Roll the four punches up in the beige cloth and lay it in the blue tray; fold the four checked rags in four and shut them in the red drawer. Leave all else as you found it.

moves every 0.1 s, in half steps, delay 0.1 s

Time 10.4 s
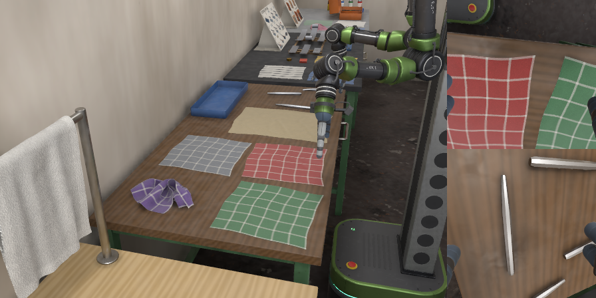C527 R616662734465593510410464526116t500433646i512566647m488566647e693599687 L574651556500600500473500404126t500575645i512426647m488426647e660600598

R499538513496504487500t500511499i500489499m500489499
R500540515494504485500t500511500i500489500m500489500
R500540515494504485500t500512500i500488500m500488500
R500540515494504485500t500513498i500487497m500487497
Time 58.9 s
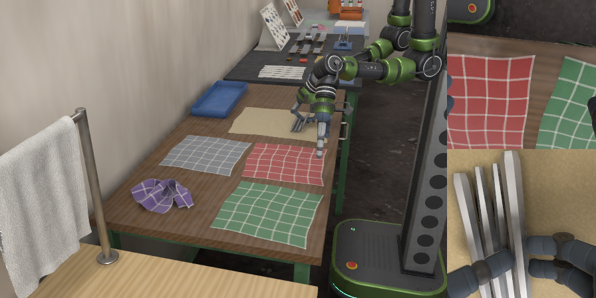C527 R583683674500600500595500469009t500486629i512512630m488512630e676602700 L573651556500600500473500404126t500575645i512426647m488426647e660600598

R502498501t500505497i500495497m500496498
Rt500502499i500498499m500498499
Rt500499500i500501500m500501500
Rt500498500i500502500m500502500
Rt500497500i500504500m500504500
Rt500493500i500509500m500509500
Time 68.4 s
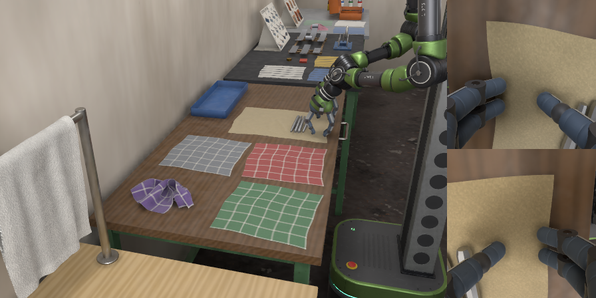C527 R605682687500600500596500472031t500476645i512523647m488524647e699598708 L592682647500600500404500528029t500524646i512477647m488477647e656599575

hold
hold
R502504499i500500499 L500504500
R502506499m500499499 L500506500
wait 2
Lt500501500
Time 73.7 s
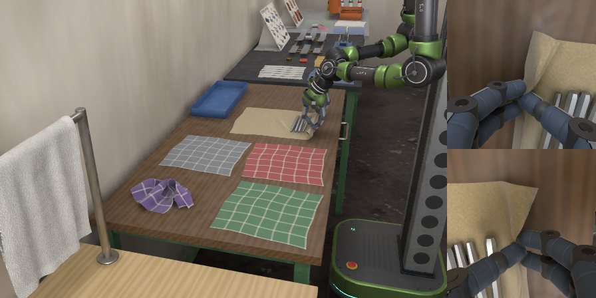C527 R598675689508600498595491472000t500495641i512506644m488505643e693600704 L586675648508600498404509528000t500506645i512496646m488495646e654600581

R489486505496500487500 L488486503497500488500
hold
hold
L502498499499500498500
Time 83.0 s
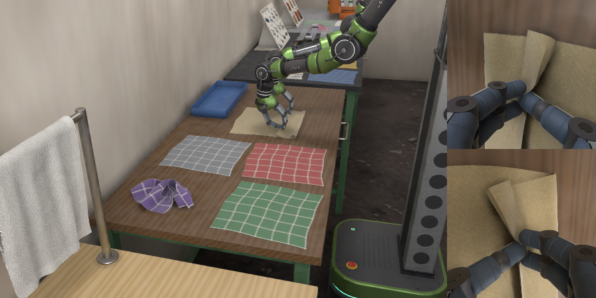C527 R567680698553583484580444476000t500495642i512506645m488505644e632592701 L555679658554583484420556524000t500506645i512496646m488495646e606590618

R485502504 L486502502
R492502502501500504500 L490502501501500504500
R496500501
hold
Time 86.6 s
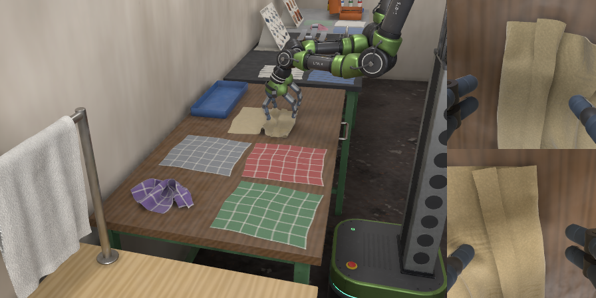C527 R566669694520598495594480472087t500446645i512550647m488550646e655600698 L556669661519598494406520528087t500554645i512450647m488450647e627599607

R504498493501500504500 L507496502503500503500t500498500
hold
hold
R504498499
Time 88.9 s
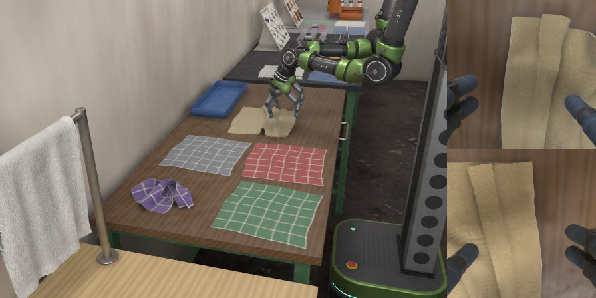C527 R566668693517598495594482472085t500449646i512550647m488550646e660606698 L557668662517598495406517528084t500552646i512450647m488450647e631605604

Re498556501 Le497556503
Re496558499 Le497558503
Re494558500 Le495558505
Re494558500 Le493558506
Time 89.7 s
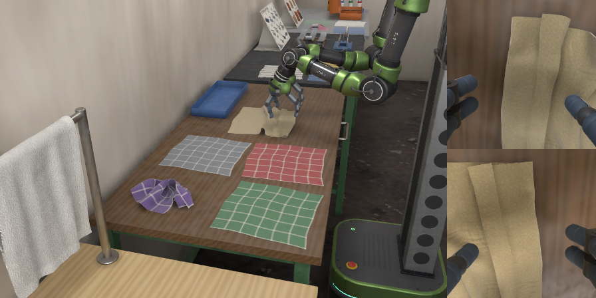C527 R566668693517598495594483472085t500449646i512550647m488550646e659623698 L557668662517598495406517528084t500552646i512450647m488450647e630622605

Re489544499 Le492542509
R502500499e489536499 L502500499e491536507
R502500499e492528500 Le493528506
Re494520500
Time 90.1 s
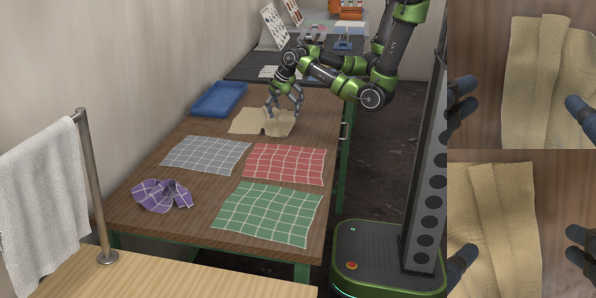C527 R566668693517598495594482472085t500449646i512550647m488550646e658630698 L557668662517598496406517528084t500552646i512450647m488450647e629629605

R502500499
hold
hold
hold
R502510491502500508500t500505500i500495500m500495500 L505510505502500508500t500495500i500505500m500504500
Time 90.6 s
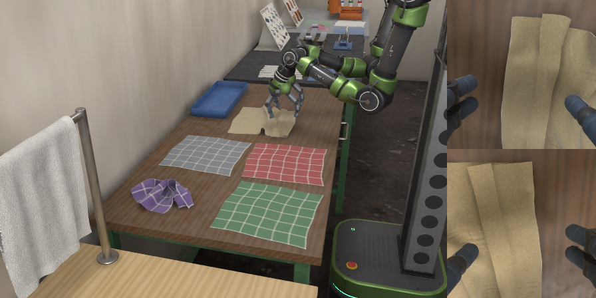C527 R566668693517598495594482472085t500449646i512550647m488550646e657632698 L557668662517598495406518528084t500552646i512450647m488450647e628632606

R503520482504500515500t500509500 L511522509504500513500i500509500
R506534476507500525500t500504500m500495500 L516536514505498526500t500495500i500504500m500504500
R507542473509500531500t500504500i500495500m500495500 L520544513509498531500t500495500i500504500m500504500
R507544479506500529500t500503500i500495500m500495500 L515544510508500529500t500495500i500503500m500504500
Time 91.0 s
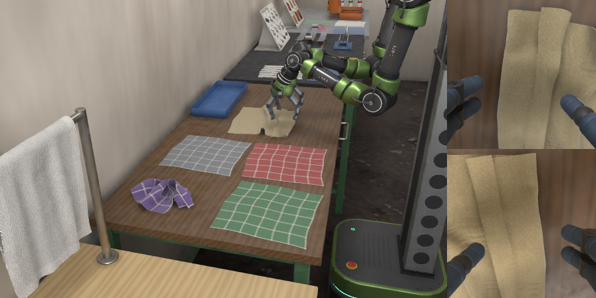C527 R566671691510600498595490472074t500455646i512546647m488546646e660633698 L558671663509600497404510528075t500547646i512456647m488454647e631633604

R506542486504500522500t500500499i500499500m500499500 L512544505506500521500m500504500
R505538495502500516500t500508499i500495500m500494500 L505540503504500515500t500497500m500502500
R501536498503500510500t500501500i500498500m500498500 L504536499503500510500t500490499i500507499m500507499
R502528499502500508500t500507500i500494500m500494500 L502528499502500508500t500497500i500502500m500502500
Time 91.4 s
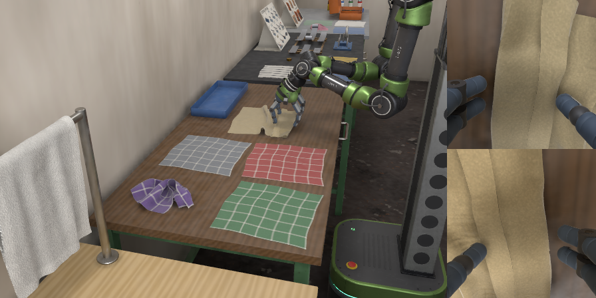C527 R567678689498600500596502472066t500459645i512542647m488541646e669634698 L560678665498600500404498528067t500542646i512458647m488457647e637634599

R502520499t500498500i500499500m500501500 L502518499t500501500i500499500
R504510499501500504500i500501500m500501500 L504512499501500504500i500497500
R504506499t500497500i500502500 Li500498500
hold
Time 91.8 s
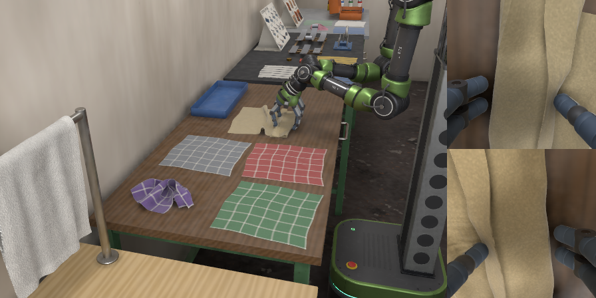C527 R567681689495600501596505472065t500458645i512540647m488540646e671634699 L559681665495600501404495528064t500541645i512459647m488459647e639634598

hold
hold
Rt500504500i500496500m500496500 Lt500496500i500504500m500504500
Rt500505500i500495500m500495500 L500498500t500495500i500505500m500505500
R500500500 Lt500495500i500505500
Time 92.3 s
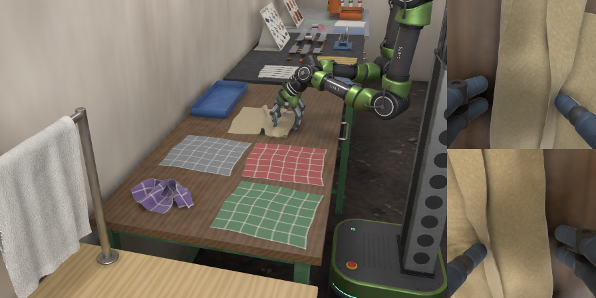C527 R567681689495600501596505472065t500458645i512539647m488540646e671634699 L559681665495600501404495528063t500541645i512460647m488461647e639634597

Rt500505500i500495500m500495500 Lt500495500i500505500m500505500
Rt500505500i500495500m500495500 Lt500495500i500505500m500505500
Rt500505500i500495500m500495500 L502500499t500495500i500505500m500505500
Rt500505500i500495500m500495500 Lt500495500i500505500m500505500
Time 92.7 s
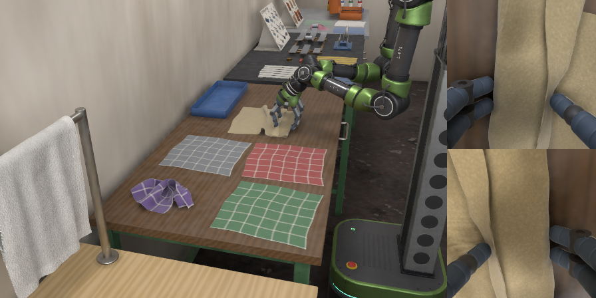C527 R566681689495600501596505472055t500462645i512534647m488534646e671634699 L559681665495600501404495528053t500536646i512466647m488466647e639634598

Rt500501500i500495500m500495500 Lt500495500i500505500m500506500
Ri500494500 L500502500t500499500i500505500
R500502500m500495500 Li500505500
Rt500501500i500494500m500495500 L498502501i500506500m500506500
Rt500501500i500494499m500495500 Lt500499499m500506499
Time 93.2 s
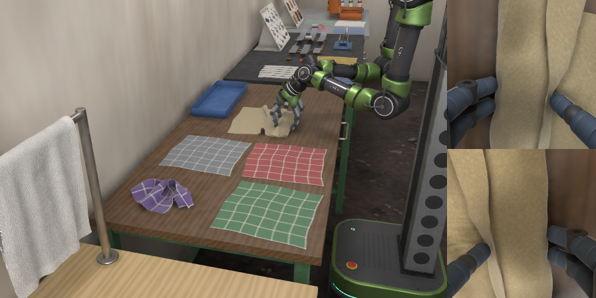C527 R567681689495600501596505472054t500461646i512532647m488532647e671634699 L559681665495600501404495528051t500537646i512469647m488468647e639634598

Rt500501500i500493499m500494500 Li500506499m500506499
Rt500501500i500493499 Lt500499500i500507499m500507499
Rt500501500m500494499 Lt500499500
Rt500501500m500494499 Lt500500501
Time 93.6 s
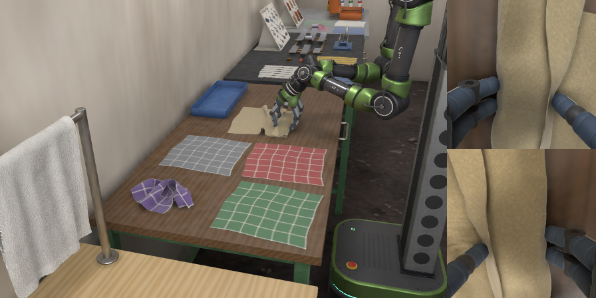C527 R566681689495600501596505472054t500458646i512529647m488530647e671634699 L559681665495600501404495528050t500539645i512472647m488470647e639634598

Rt500501500i500494499m500493499 Li500506500m500506500
Rt500501500i500494500 Lt500499500m500506500
R500500500499500496500t500501500 L500500500499500496500t500500499i500506499m500506499
R500496500497500488500t500501500i500494500m500494500 L500496500497500488500i500507499m500507499
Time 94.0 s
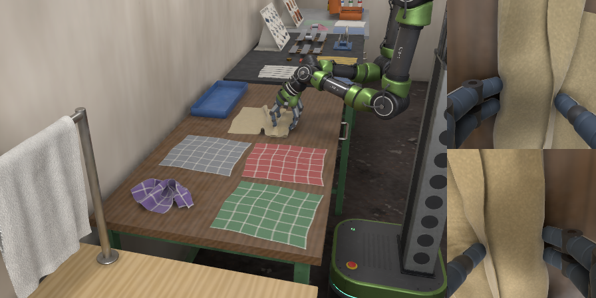C527 R566681689495600501596505472054t500456645i512527647m488527647e671634699 L559681665495600501404495528051t500541646i512474648m488472648e639634598

R498494501495500481500t500501500i500493499 L500494500495500481500t500500499i500507499m500507499
R498492501493500475500t500501500i500492499m500494499 L498492501493500475500i500507499
R498490501492500471500t500501500i500492499m500493499 L498490501492500471500t500499500i500507499m500506499
R500490500492500471500t500501500i500492499m500493499 L500492500492500471500i500506500m500506500
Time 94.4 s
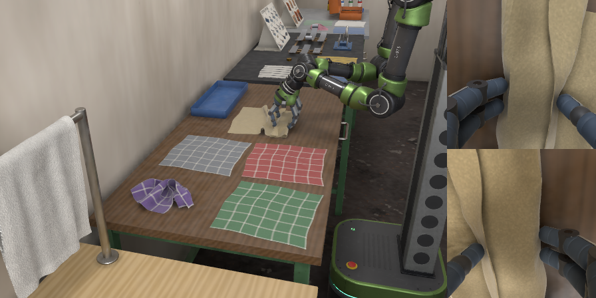C527 R566681689504600498596496472053t500454645i512524648m488524647e667634698 L559681665504600498404504528048t500543645i512479647m488476647e636633601

R500490500492500471500t500501500i500492499 L500490500492500471500t500499501i500506500m500506500
R500490500492500471500t500501500i500493499m500494500 L500490500492500471500i500505500m500505500
R500492500492500471500i500493499m500495500 L500490500492500471500t500499500i500506499m500506499
R500490500492500471500t500501500i500494499m500495500 L500490500492500471500i500507499m500506500
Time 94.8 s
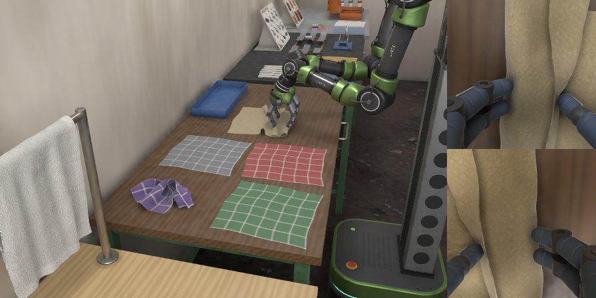C527 R566679689519598494594480472047t500454645i512517647m488518647e658633698 L559679665519598494406520527043t500544646i512485647m488483647e630632606

R498490501490500472500i500494500m500494500 L498490501492500471500i500506500m500505500
R498490501492500471500i500495500m500495500 L498490501492500471500i500505500m500505500
R498492501492500471500i500495500m500495500 L498492501492502471500i500505500m500506500
R498492501492500471500i500495500m500494500 L498492501492500473500i500506500
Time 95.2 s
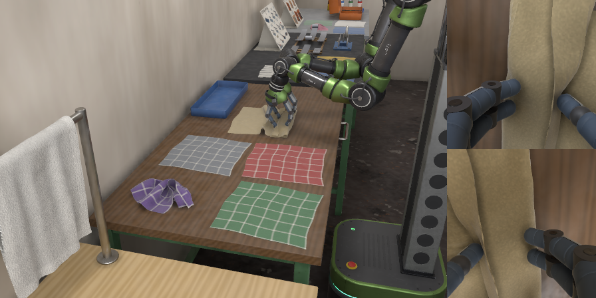C527 R566678689533594490590465473040t500454645i512511647m488512647e650631697 L559678665534594490410535526036t500544645i512491647m488489647e623630610

R498492501493500477500i500495500m500494500 L498492501493500477500i500505500m500505500
Ri500495500m500494500 Lt500500501i500505500m500506500
R502498499498500492500i500495500m500494500 L502496499i500505500m500506500
Ri500495500m500494500 Lm500506500
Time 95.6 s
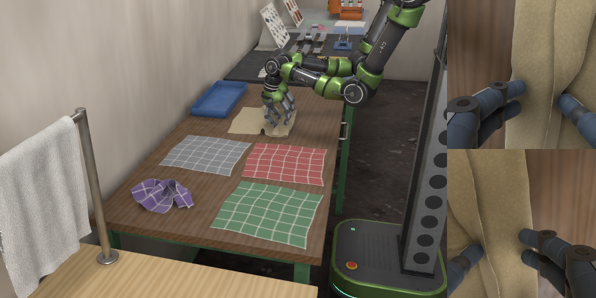C527 R566677689544589487585454475034t500454645i512505647m488505647e642629697 L559677665544589487415546525031t500544645i512497647m488495647e617628614

Rt500506500i500497498m500496498 Lt500495499i500503498m500503498
Rt500516499i500491495m500491495 Lt500485498i500508495m500508495
Rt500506500i500498500m500498500 Lt500476495i500514492m500513492
R502498499t500505500 Lt500475494i500516492m500515492
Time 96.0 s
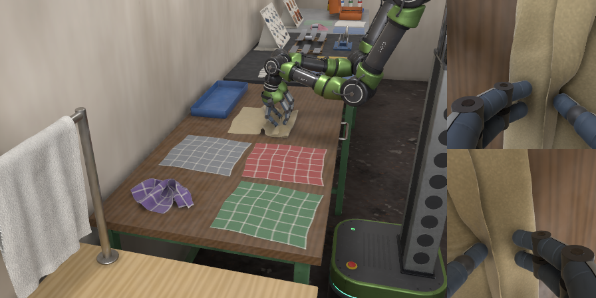C527 R566677689545588487585453475020t500462645i512499644m488498644e642628697 L559677665545589487415547525017t500537645i512503644m488501644e617628615

Rt500504501 Lt500499502i500495504m500496504
Lt500501502i500493504m500493504
Rt500505500 Lt500492499i500499501m500500501
Rt500505500 Lt500482494i500510494m500512494
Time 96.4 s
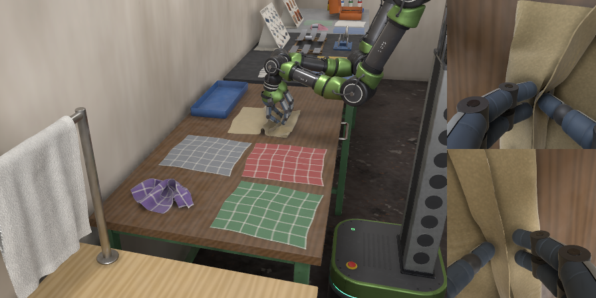C527 R566677689545588486585453475017t500466646i512500647m488500647e642628697 L559677665545589487415546525003t500525644i512505644m488503644e616627615

Rt500505500 Lt500481493i500512493m500514493
Rt500505500
Rt500505500 Lt500485494
Rt500505500
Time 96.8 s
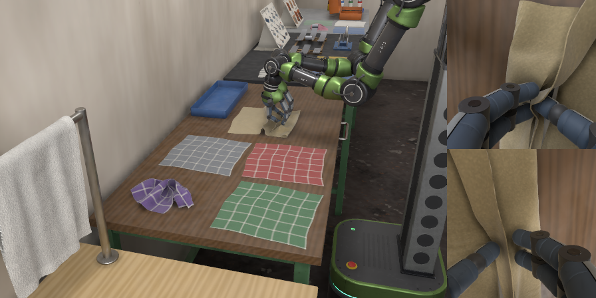C527 R566677689545588486585453475012t500471646i512500647m488500647e642628697 L559677665545588487415547525000t500519642i512508643m488506644e617628615

Rt500505500
Rt500505500
Rt500505500
Rt500505500
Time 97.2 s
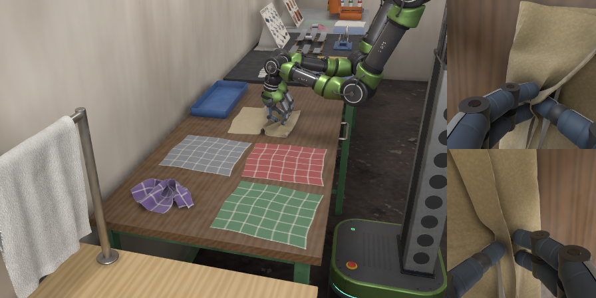C527 R566677689545588486585453475007t500476646i512500647m488500647e642628697 L559677665545588487415547525000t500519642i512508643m488506644e617628615

Rt500506498i500496498m500496498
Rt500506498i500495498
Rt500506497m500495497
Rt500505498i500496498m500496498
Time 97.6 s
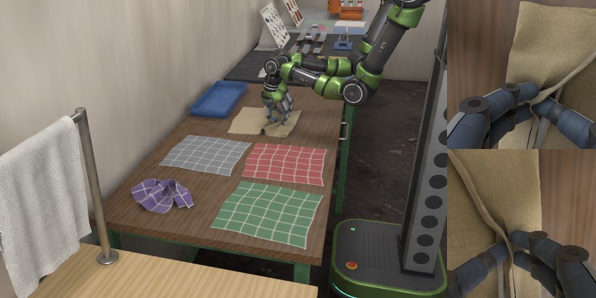C527 R566677689545588486585453475000t500481644i512497645m488497645e642628697 L559677665545588487415547525000t500519642i512508643m488506644e617628615

Rt500505498i500496498m500496498
Rt500505499m500496498
Rt500506498i500495497
Rt500507498m500495497 Lt500484494i500510494m500511493
R504492499501500504500t500508497i500494497m500494497 L504492499501500504500t500480491i500513491m500514490
R508484498503500512500t500509497i500493497 L508484498503500512500m500515490
R513472496506500521500i500493496m500493496 L513472496506500521500t500480491
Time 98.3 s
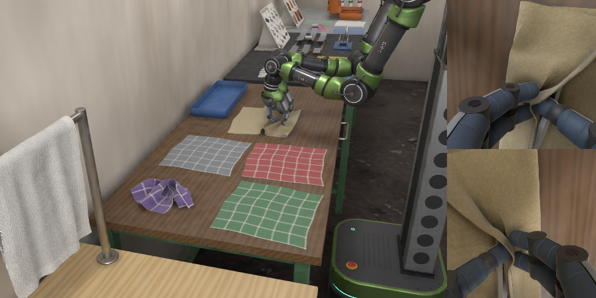C527 R566677689544589487585454475000t500483644i512497645m488496645e642629697 L559677665544589487415546525000t500518642i512508643m488506643e617628615

R519460495509500533500t500510496i500492496 L519460495509500531500
R525452493511500538500t500511496m500492496 L524452491511500538500
R525448493511500540500i500491495m500492495 L524450491511500540500
R525450493511500538500t500512495m500491495 L524450491511500538500
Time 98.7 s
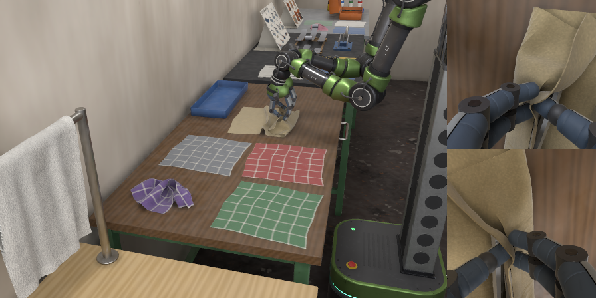C527 R568671689529595491591469473000t500483644i512496645m488496645e650631697 L561671664529595491409531527000t500518642i512508643m488506643e623630610

R525452493510500535500t500513495i500490495 L524452491510500535500
R523456493509500531500t500514494i500489494m500490494 L523456492509500531500
R521458494508500527500 L521458494508500527500
R515462496507500523500t500515493i500488493m500489493 L515462496507500523500
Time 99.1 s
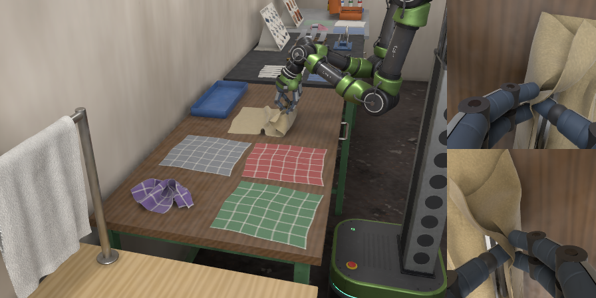C527 R571664688510599496595490472000t500483644i512496645m488496644e664634698 L564664663510599497405510528000t500518642i512508643m488506643e634633602

R512466497507500517500t500516493m500488493 L512466497505500517500
R506470498505500511500i500487493 L505470496503500512500
R504472499502500508500t500517492i500487492 L504472499502500508500
R502476499502500506500t500518492i500486492m500487492 L501476498502500506500
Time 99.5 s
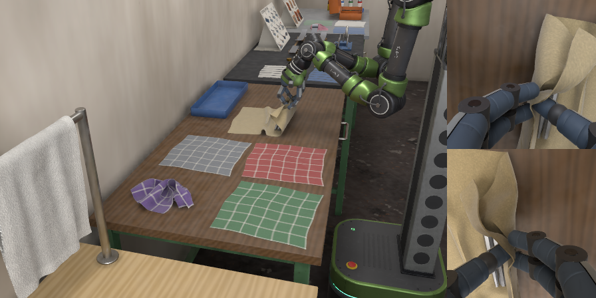C527 R572659687502600499596498472000t500483643i512496645m488495644e667634698 L565659663502600499404502528000t500518642i512508643m488506643e637634600

R502482501t500519491i500486491 L502482499
R502488501i500485491m500486491 L502488499
Rt500520490m500485491
Rt500521490i500484490
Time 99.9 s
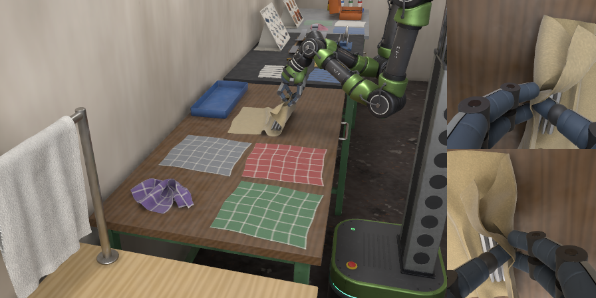C527 R572657687500600500596500472000t500483643i512496644m488495644e667634698 L565657663500600500404500528000t500518642i512508643m488506643e637634600

R502496499
Rt500522489i500483489m500484490 L501498498
hold
hold
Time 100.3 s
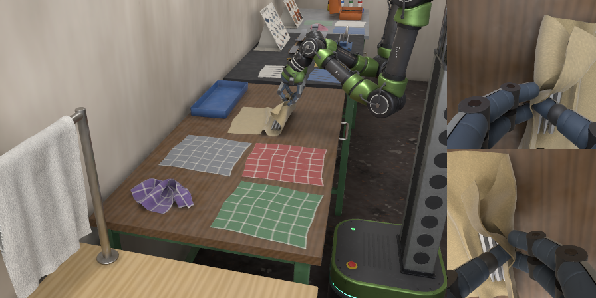C527 R572657687500600500596500472000t500484643i512496644m488495644e667634698 L565657663500600500404500528000t500518642i512508643m488506643e637634600

hold
hold
R504500499 L504498499
R513502496501500504500 L513502494501500504500
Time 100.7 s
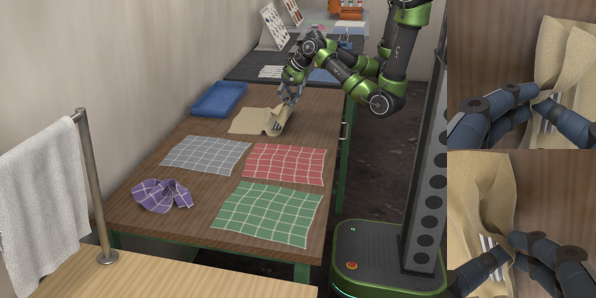C527 R572656687500600500596500472000t500484643i512496644m488495644e667634698 L565657663500600500404500528000t500518642i512508643m488506643e637634600

R523508493502500506500 L524508491502500506500
R537516490503500510500 L538516487503500510500
R544524487503500510500 L544522487503500512500
R540532489 L540532489502500508500
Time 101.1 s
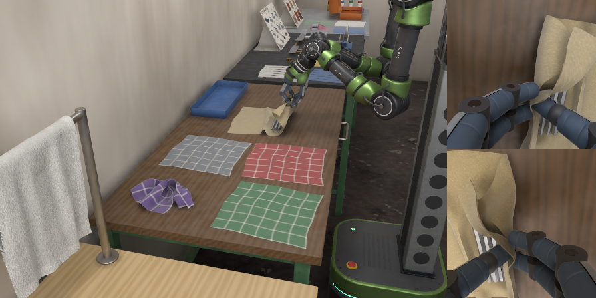C527 R575658686497600500596503472000t500484643i512496644m488495644e671634699 L568658662497600501404497528000t500518642i512508643m488506643e640634598

R529538492500500500500 L529536492500500500500
R514544498496500487500 L512544497496500487500
R500548500492500473500 L500548500492500471500
R491546505489500462500 L490546501489500462500
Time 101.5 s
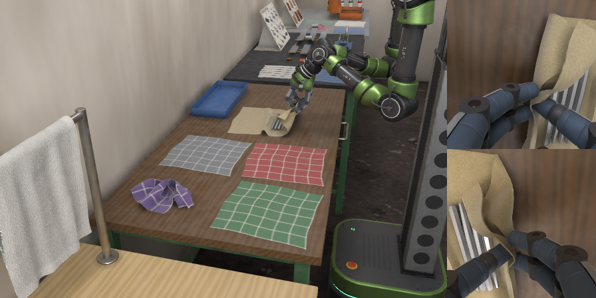C527 R580664685498600500596502472000t500484643i512496644m488495644e678634700 L572664661498600500404498528000t500518642i512508643m488506643e644634593

R485542504487500456500 L485542504487500456500
R475530507487500454500 L474532505487500454500
R467522509487500454500 L467522509487500454500
R458514514487500454500 L456514513487500454500
